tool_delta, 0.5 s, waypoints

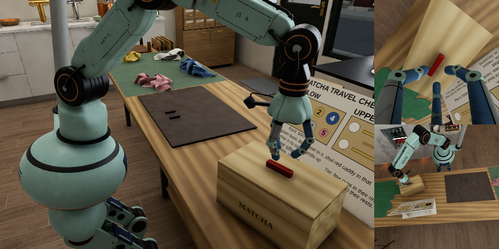R 222 381 571, -1 100 -2, 76 2 65, 37, tips 0 -27 146, 23 14 146, -23 13 146. Base. Camera 583, -1 47 88, 100 2 0

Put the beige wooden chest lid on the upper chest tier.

R500499448500500500499t500500500i501500500m500500500
